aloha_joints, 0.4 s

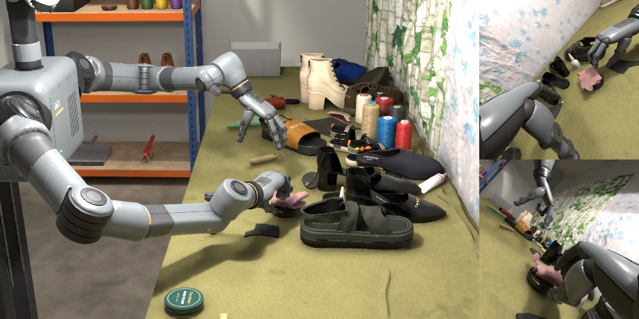R joints 47 52 -68 91 6 7 58, 647 -16 800, 37 51 -78, 44 64 63, 35, tips 16 19 124, 26 71 125, 6 71 125, -13 40 67. L joints 39 65 -33 118 59 -71 33, 596 204 876, -1 0 -100, -94 34 1, 96, tips 17 13 122, 29 -106 123, 6 -107 125, -13 -40 66. Torso joints 515. Camera 657 -1593 1538, -6 93 -37, 100 6 -2
[0.678, 1.138, -0.573, 2.056, 1.029, -1.241, 0.569, 1.00, 0.017, 0.013, 0.122, 0.029, -0.106, 0.123, 0.006, -0.107, 0.125, -0.013, -0.040, 0.066, 0.818, 0.910, -1.187, 1.594, 0.110, 0.121, 1.018, 0.37, 0.016, 0.019, 0.124, 0.026, 0.071, 0.125, 0.006, 0.071, 0.125, -0.013, 0.040, 0.067, 0.515]

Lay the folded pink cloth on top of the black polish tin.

[0.678, 1.137, -0.574, 2.055, 1.028, -1.242, 0.570, 1.00, 0.017, 0.013, 0.122, 0.029, -0.106, 0.123, 0.006, -0.107, 0.125, -0.013, -0.040, 0.067, 1.306, 1.185, -1.654, 1.796, 0.200, 0.077, 1.291, 0.86, 0.016, -0.006, 0.123, 0.029, 0.099, 0.125, 0.006, 0.099, 0.125, -0.013, 0.040, 0.067, 0.515]
